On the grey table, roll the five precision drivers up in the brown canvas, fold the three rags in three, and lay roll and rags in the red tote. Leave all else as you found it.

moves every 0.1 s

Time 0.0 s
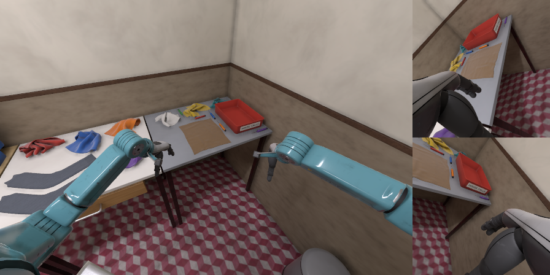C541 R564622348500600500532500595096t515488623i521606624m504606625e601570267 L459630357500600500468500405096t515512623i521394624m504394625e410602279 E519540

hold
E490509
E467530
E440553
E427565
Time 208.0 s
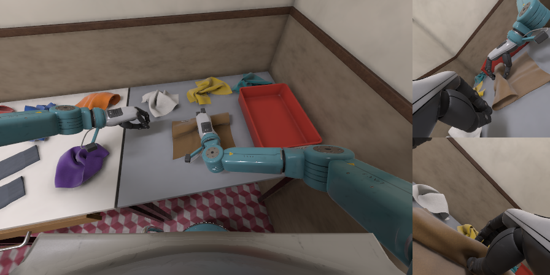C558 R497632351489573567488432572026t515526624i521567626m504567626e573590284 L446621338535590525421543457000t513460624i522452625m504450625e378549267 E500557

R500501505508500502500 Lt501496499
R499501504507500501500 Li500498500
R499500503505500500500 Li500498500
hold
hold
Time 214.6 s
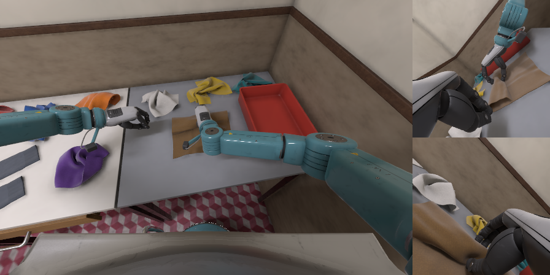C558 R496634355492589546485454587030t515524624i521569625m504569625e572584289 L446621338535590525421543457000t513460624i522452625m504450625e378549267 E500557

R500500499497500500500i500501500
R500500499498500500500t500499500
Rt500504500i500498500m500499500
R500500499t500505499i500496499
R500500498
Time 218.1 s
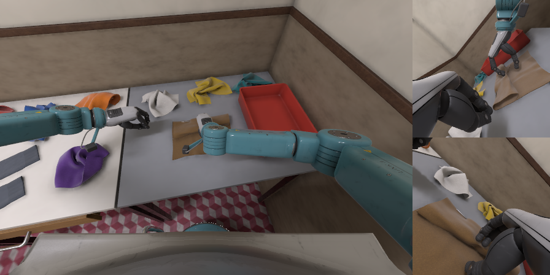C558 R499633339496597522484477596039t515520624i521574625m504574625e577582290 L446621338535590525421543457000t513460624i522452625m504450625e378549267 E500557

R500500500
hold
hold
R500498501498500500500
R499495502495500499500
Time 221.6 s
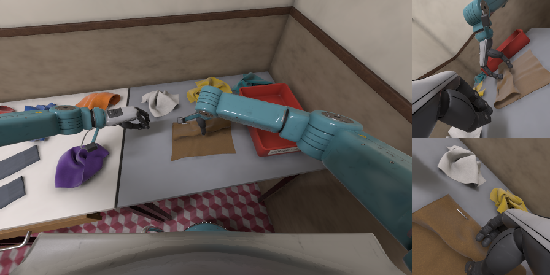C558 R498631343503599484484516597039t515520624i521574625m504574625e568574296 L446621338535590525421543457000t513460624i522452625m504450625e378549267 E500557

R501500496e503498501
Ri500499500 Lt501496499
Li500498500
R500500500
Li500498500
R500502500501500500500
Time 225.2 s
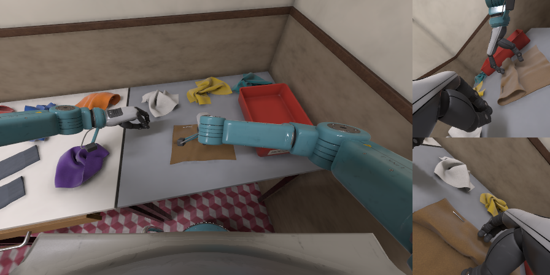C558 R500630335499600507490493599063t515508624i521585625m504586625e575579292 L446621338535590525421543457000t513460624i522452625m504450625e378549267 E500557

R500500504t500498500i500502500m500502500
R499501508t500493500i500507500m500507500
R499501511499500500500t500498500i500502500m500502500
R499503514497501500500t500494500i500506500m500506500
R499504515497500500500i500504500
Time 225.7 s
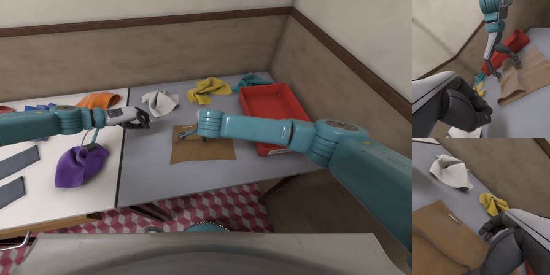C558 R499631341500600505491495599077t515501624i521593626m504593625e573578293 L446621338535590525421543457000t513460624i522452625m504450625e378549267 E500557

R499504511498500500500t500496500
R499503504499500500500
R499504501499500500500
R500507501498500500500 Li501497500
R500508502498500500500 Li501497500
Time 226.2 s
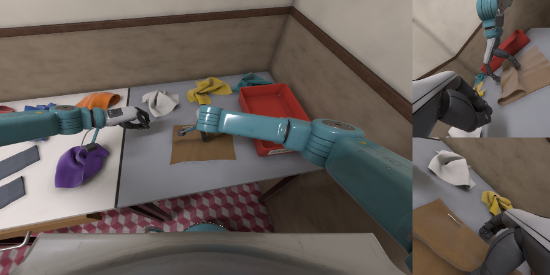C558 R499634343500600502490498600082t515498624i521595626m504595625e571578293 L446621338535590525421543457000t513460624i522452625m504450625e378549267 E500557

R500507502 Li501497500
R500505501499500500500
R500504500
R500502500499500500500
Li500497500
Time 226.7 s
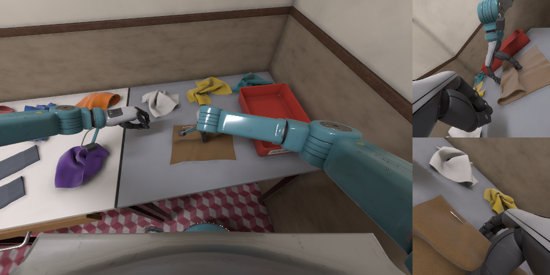C558 R499636343500600500490500600082t515498624i521595626m504595625e570579293 L446621338535590525421543457000t513460624i522452625m504450625e378549267 E500557

hold
Rt500501500i500499500m500499500
Rt500505501i500498500
Rt500503500i500499500m500498500
R500500501t500503500
Rt500506500i500497500m500498500
Rt500499500i500501500m501500500
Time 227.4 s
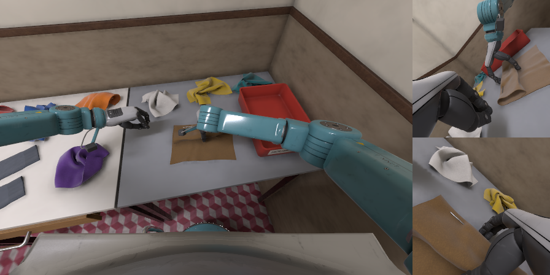C558 R499636343500600500490500600075t515503625i521593626m504593625e570579293 L446621338535590525421543457000t513460624i522452625m504450625e378549267 E500557

Rt500504500i500497500m500498500
Rt500500499i500499500m500498500
R500500501t500501500i500499500m500499500
Rt500506500i500496500m500497500
Rt500502500i500498500
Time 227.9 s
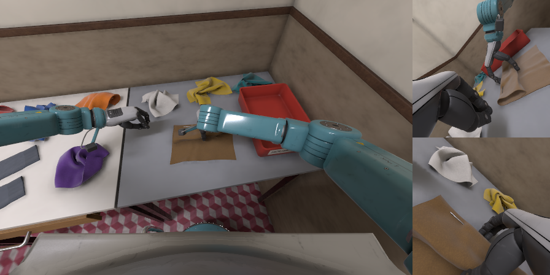C558 R499636344500600500490500600068t515507624i521590626m504590625e570578293 L446621338535590525421543457000t513460624i522452625m504450625e378549267 E500557

R500500501i500496500m500496500
Rt500503500i500499500m500499500
R500500502t500508500i500496500m500497500
R499500503t501513500i500493500m500496500
R499500503t501512500i500492500m500495500
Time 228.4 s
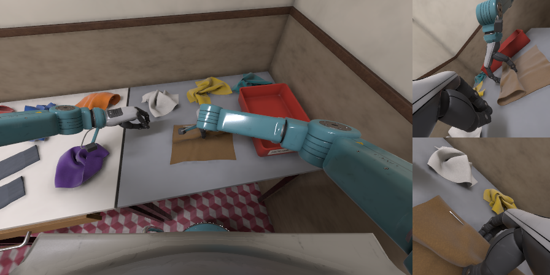C558 R499636344500600500490500600059t515513624i521586626m504587625e570578293 L446621338535590525421543457000t513460624i522452625m504450625e378549267 E500557

R500500503t500511499i500492500m500494500
Rt500509499i500493500m500494500
Rt500506499m500495499
Ri500496500m500495500
Rt500501500 Li501497500
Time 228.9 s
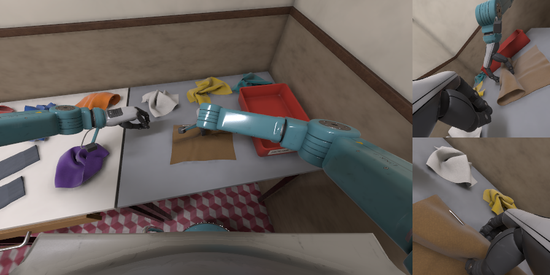C558 R499636345500600500490500600041t516522624i521578626m504579625e570578294 L446621338535590525421543457000t513460624i522452625m504450625e378549267 E500557

Rt499500500 Lt500497499i501497500
Rm500498500 Li501497500
Li501497500
Rt500501500
Li500497500
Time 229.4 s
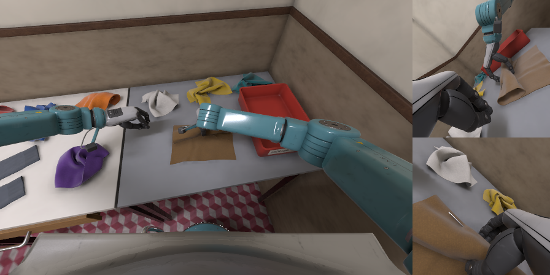C558 R499636345500600500490500600041t515521624i521577626m504577625e570578294 L446621338535590525421543457000t513460624i522452625m504450625e378549267 E500557

Rt500500501i500499500
Lt501497499
Rt500501500 Li501498500
Rm500498500 Li501498500
hold
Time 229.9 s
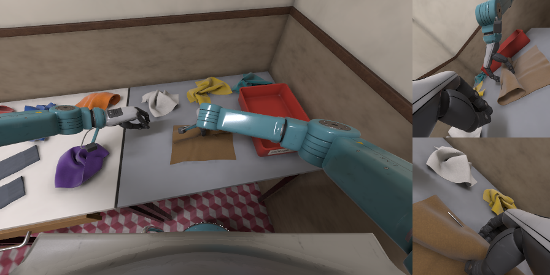C558 R499636345500600500490500600041t515520624i521577626m504576625e570578294 L446621338535590525421543457000t513460624i522452625m504450625e378549267 E500557

hold
hold
R500500501
R500500502501500500500t500501500m500499500
R500500502t500497500i500501500m500501500
R500501502
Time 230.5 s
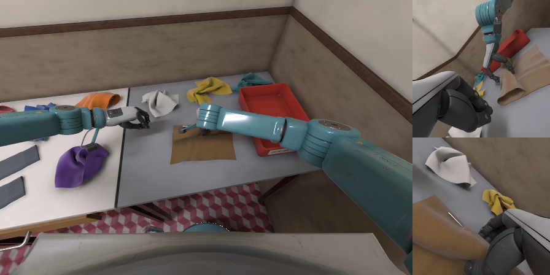C558 R499636346500600501490499600042t515519624i521576626m504576626e569578294 L446621338535590525421543457000t513460624i522452625m504450625e378549267 E500557

R499500502t500496500m500502500
R499500502t500499500i500499500m500500499
R500500502
R500500502
R500500502t501506499i500496499m500499500
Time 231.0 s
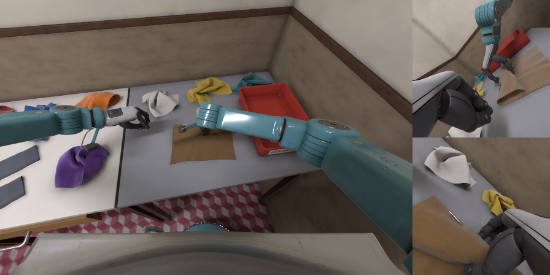C558 R499636347500600501490499600045t515517624i521576626m504576625e569578294 L446621338535590525421543457000t513460624i522452625m504450625e378549267 E500557

R500500502t501510499i500494499m500497500
R500500502t501512499i500493499
R500500503t501509499m500497500
R500500503t500505499i500496499m500498500
R499500503t500500499i499500500m500500501e499496502
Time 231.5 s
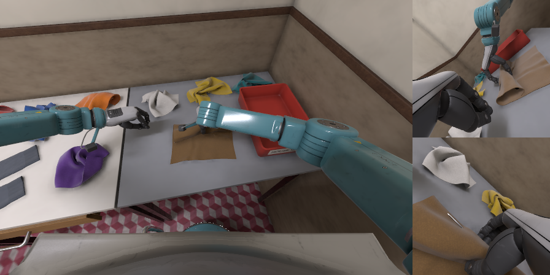C558 R499636348500600501490499600038t515521624i521574625m504575625e568578294 L446621338535590525421543457000t513460624i522452625m504450625e378549267 E500557

R499500504t500497500i500502500m500501500 Li500498500
R500499504t500496500i500503500m500502500
R500499503501500500500t500495500i500505500m500503499
R500500503t500496500i500503500m500502500
R499501503t500496500i500504500m500504500
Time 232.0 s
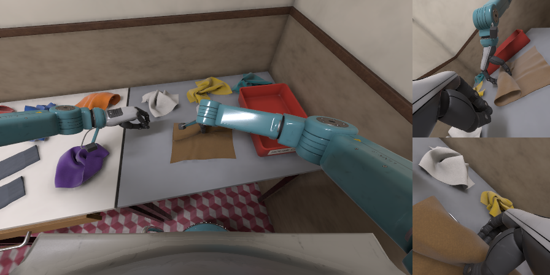C558 R499636350500600502490498600047t515516624i521578625m504577625e568577295 L446621338535590525421543457000t513460624i522452625m504450625e378549267 E500557

R499500503i500502500
R500499503t500496500i500504500m500505500
R500499503501500500500
R500500502
hold
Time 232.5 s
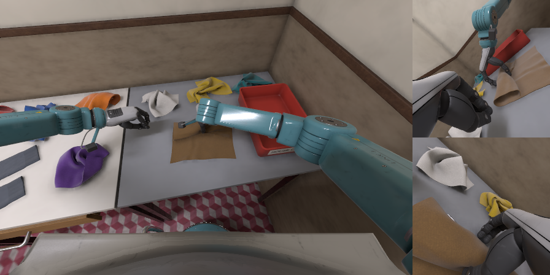C558 R498636351500600502490498600057t515510624i521582625m504583625e567576295 L446621338535590525421543457000t513460624i522452625m504450625e378549267 E500557

Ri500501500
hold
hold
hold
R500499499501500500500t500499500i500501500m500501500 L502500497499498501500i500497500
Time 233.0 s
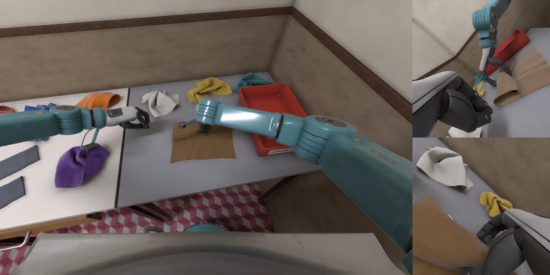C558 R498636351500600502490498600058t515510624i521583625m504583625e567577295 L446621338535590525421543457000t513460624i522452625m504450625e378549267 E500557

R500497498503500501500t500498500i500502500m500503500 L504499492498496502500
R500495496504500501500 L506498488497495502500t501499499i501493501m500499500
R501493495505500500500 L507497486497494502500t500502499i502492501m500497500
R501488494505500500500 L509498485496493503500t500508500i501487501m500491500
R500484494505500500500m500499500 L511499484496492503500t500504501i501490502m500495501
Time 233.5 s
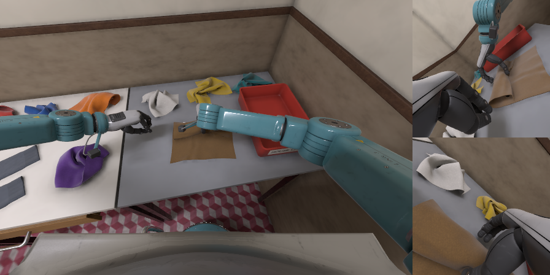C558 R499633350499600510490490599062t515508624i521585625m504586625e570577294 L449621332529593523424537447000t513462623i523447627m504447625e377545265 E500557

R500482494504500501500 L512499484495491503500t501508501i500488500m500492500
R501484493t500503500i500498500m500497500 L511499484495491503500t501503500i499496499m500496500
R503488492t500505500i500497500m500499500 L511499486495491502500t501505500i499496499m500494500
R504492490t501508500i500495500m500498500 L511499488495491502500t501502500i499500499m500497500
R507494489498500500500t500503500m500496500e510496501 L512500489496492502500t501504500i500496499m500495500
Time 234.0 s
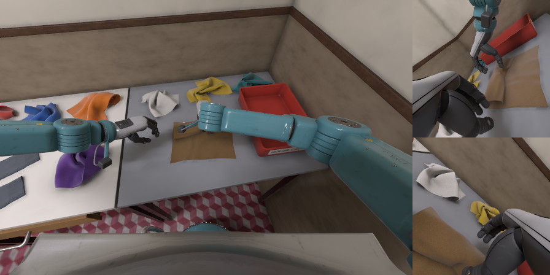C558 R499625346498599513490486599057t515511624i521583625m504584625e574576294 L454620324522596519432529433016t514469624i522437626m504439625e377542266 E500557

R510495488496501501500t500503500m500498500 L512499491496492501500i500498499
R512496486495501501500i500498500m500498500 L512500492495491501500i500497500
R513498485495500501500t500504500i500495500m500495500 L513500494495490501500i499499500e506508508
R513498485496500501500 L515501494495489501500i499500500e508509511
R512499485497501501500t500504500i500495500m500495500 L516502494495489501500t500500501
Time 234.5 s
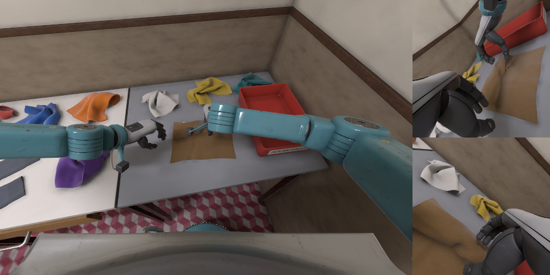C558 R506623338496600506491493599045t515517624i521576625m504578625e582575293 L461621319516598514445520419022t515472624i521434625m504435625e380544271 E500557

R511500484498501501500t500503500i500496500m500495500 L517503496495488500500
R510501484t500503500i500496500m500495500 L518504497494488500500
R509503482498500500500t500503500i500497500m500496500 L518505497494488500500
R510505481498501500500t500504500i500496500m500496500 L518505497495488500500
R509506481t500504500 L517506497495489500500
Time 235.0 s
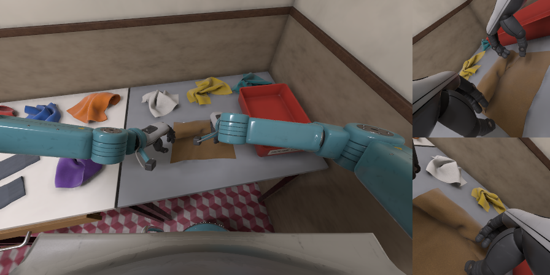C558 R511624329495600503493496600035t515521624i521571625m504571625e588577289 L471623317513599507465511407022t515472625i521435625m504435625e389549281 E500557

R509507481t500504500i500496500m500496500e511503494 L516507498495490500500
R508507483499500500500t500504500i500498500 L514508499496491501500e520507517
R507508486i500498500m500499500 L512509499496492501500e519506514
R504509489499501501500t500501500i500498500m500498500 L510509499497494500500
R503510492i500499500m500499500 L507510499498496500500
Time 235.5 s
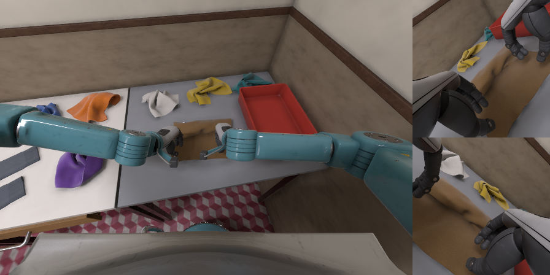C558 R515628320495600503494497600026t516526624i521567625m504568625e593579286 L478627316512599501480503402022t515472625i521435625m504435625e398553288 E500557

R501512496t500504499i500497499m500498499 L503512500499498500500
R501513499t499500500i500499500m499500500 L501514500
R500512500t500504500i500498500m500499500 L500515500
R500509500t500506499i500496500m500498500 L500513500
Rt500501500i500501500m500499500 L500508500
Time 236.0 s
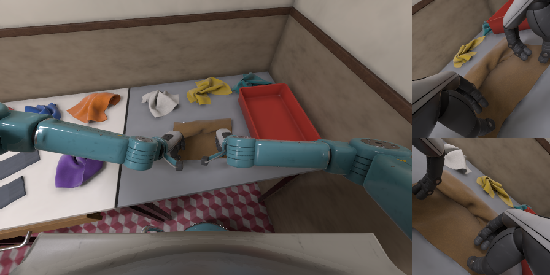C558 R516634319494600502494498600020t515529624i521564625m504566625e593582284 L478634316512599500482502402022t515472625i521435625m504435625e400558288 E500557

R500502500
hold
hold
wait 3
R499499500
hold
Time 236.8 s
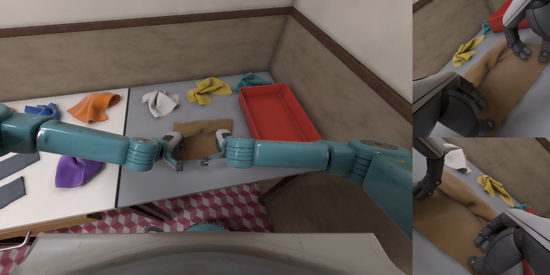C558 R515635319494600502494498600022t515529624i521566625m504565625e593582284 L479635316512599500482502402022t515472625i521435625m504435625e400559288 E500557

hold
hold
R501502500 L500502500
R500504500 L500503500
R500505499 L500504500
R500504499 L500504500
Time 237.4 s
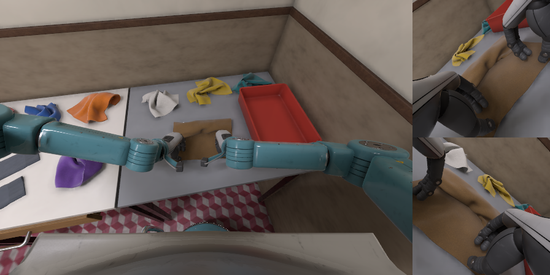C558 R515636319494600502494498600022t515529624i521566625m504565625e592583283 L478636316512599500482502402022t515472625i521435625m504435625e401559288 E500557

R500504500 L500504500
R500504501t500501500i500498500m500498500 L500504500t500498500i500502500m500502500e502500502
Rt500502500i500499500m501500500 L500503501t501496499i500501500m500501500
R500501501t501506499i500497499m500499500 Lt500497500i500501500m500502500
Rt500503500i500497500m500498500 L500502502m501500500
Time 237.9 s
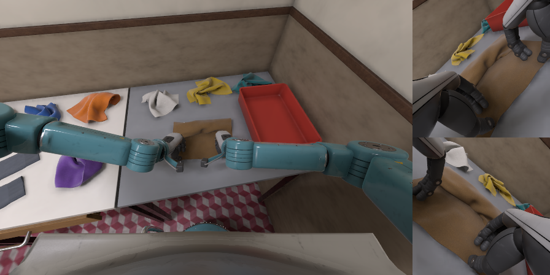C558 R515637319494600502494498600017t515532624i521564625m504564625e592583283 L479637317512599500482502402018t515469624i521436625m504437625e401559289 E500557

R500501502t500501500i500499500m500499500 Lt500495499i500503500m500501500
Rt500503499i500497499m500498499 Lt501491497i500506498m500503499
R500501502t501507498i500495499m500497499 L500502502
Ri500496499 Lt501494498i500504499
R500500501t500504499 L499500501i500501500
